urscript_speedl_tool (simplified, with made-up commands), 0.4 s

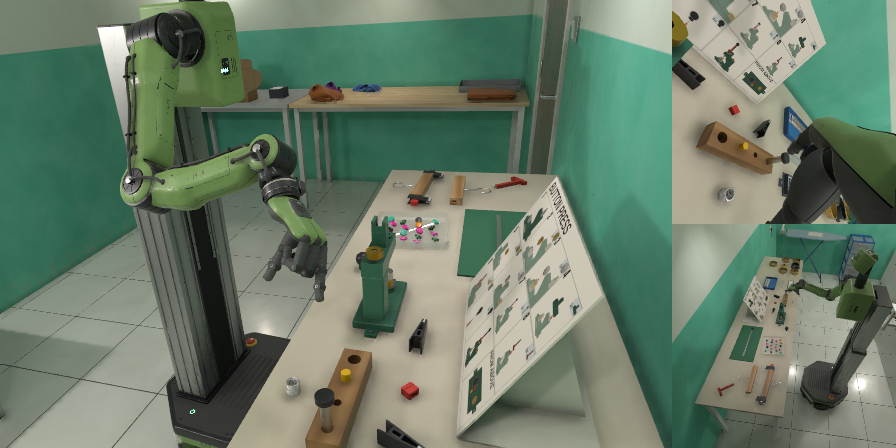R -92 396 659, -29 88 -38, 76 -3 -65, 72, tips 15 -12 123, 15 105 124, 6 44 74, -10 40 66. Base. Camera 574, -2 41 91, 100 6 0

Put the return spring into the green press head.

speedl(in_tool([0.018, 0.015, 0.061, -0.06, -0.05, -0.16]), a=5)
rq_move(108)
set_thumb([0.001, 0.028, 0.003])
set_index([-0.001, -0.032, 0.004])
set_middle([0.000, 0.000, 0.000])
set_ring([0.000, 0.000, 0.000])
set_base([0.000, 0.000, 0.002])
